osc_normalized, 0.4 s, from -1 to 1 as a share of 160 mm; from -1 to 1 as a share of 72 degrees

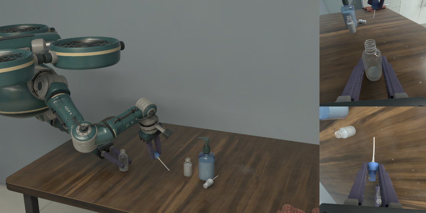R 296 -410 867, 35 22 -91, -94 2 -35, 22. L 275 -245 781, 24 -91 -34, -97 -26 0, 34. Camera -660 -1535 1539, 62 72 -31, 75 -66 -2

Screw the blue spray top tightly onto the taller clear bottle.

[-0.086, 0.546, 0.207, 0.319, 0.070, -0.054, 0.56, 0.000, 0.000, 0.000, 0.000, 0.000, 0.000, 0.27]
